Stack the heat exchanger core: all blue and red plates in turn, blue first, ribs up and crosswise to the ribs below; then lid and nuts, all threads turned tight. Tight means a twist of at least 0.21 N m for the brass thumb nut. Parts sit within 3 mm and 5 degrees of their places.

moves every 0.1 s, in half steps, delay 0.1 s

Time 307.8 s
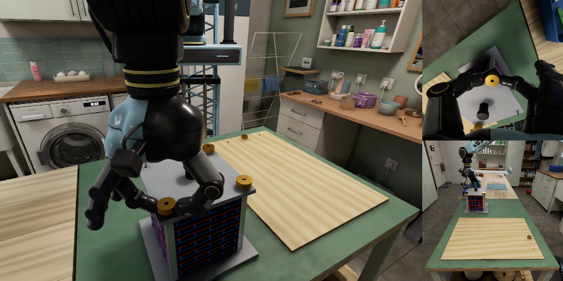C526 R484560313500600500401500513025t500474658i530596676m500522660r470595676e487447420

R500500500500410500500
R500498500500410500500t500497500
R500498500501410498500t500499500i500512493m500502500r500512494
R501500498501410498500t500501500i500517490r500517491
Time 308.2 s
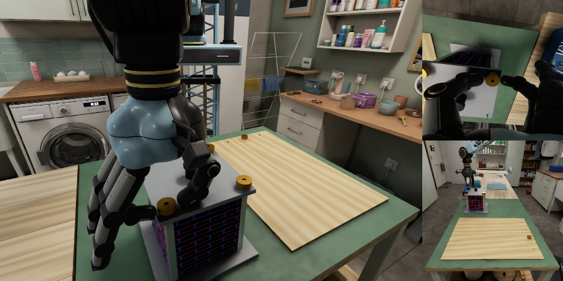C526 R484560313500600500419499441033t500470658i530596676m500526659r470595676e482446420

R498500499500412500500i500517490r500517490
R500500500500412500500i500516489r500516489
R502500501500412500500i500513490r500513490
R502500501501410498500r500510492
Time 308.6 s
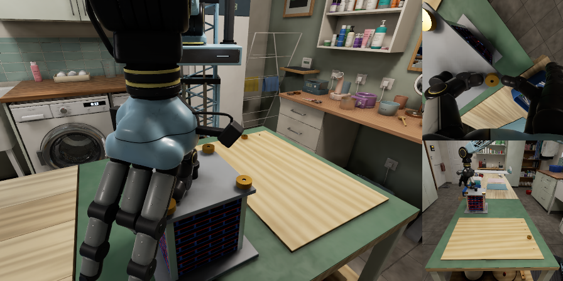C526 R484560312500600500474500403033t500470658i530615665m500527660r470614665e477447420

R500500500501410498500i500505496
R499500502500412500500r500503498
R502500501500412500500i500501499r500502499
R502498501500412500500
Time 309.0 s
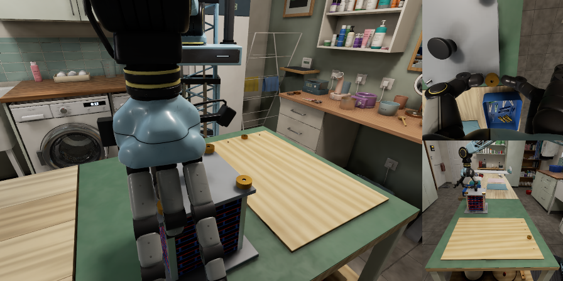C526 R484560313500600500533500406033t500470658i530624657m500527660r470623658e472448419

R500500500500412500500
R500500500500414500500i500503497
R500500500501430498500
R500498500501464498500
